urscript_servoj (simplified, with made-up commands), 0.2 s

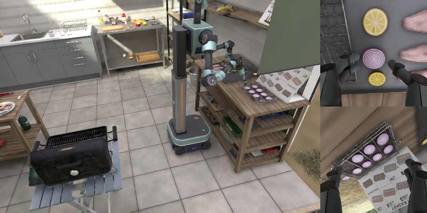R joints -19 33 136 19 -78 -32, 429 -299 961, 57 0 -82, 46 83 32, 126, tips 0 -75 146, 12 74 147, -12 74 147. L joints 28 6 68 5 -97 -2, 563 285 837, -1 0 -100, -100 -1 1, 59, tips 0 39 145, 12 -37 147, -12 -37 147. Torso joints 784. Base. Camera -631 -1733 1870, 14 80 -58, 97 -22 -6
right: servoj([-0.3393, 0.5711, 2.3788, 0.3278, -1.3584, -0.5652])
right: rq_move(0)
right: set_thumb([0.000, -0.075, 0.146])
right: set_index([0.012, 0.074, 0.147])
right: set_middle([-0.012, 0.074, 0.147])
left: servoj([0.4894, 0.1029, 1.1951, 0.0931, -1.6906, -0.0305])
left: rq_move(136)
left: set_thumb([0.000, 0.039, 0.145])
left: set_index([0.012, -0.037, 0.147])
left: set_middle([-0.012, -0.037, 0.147])
set_torso([0.784])
set_base([0.000, 0.000, 0.0000])

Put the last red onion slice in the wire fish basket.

right: servoj([-0.3394, 0.5702, 2.3791, 0.3271, -1.3588, -0.5657])
left: servoj([0.4863, 0.0997, 1.1558, 0.0899, -1.6441, -0.0329])
left: rq_move(135)
left: set_thumb([0.000, 0.038, 0.146])
left: set_middle([-0.012, -0.038, 0.147])
set_base([0.000, 0.000, 0.0003])
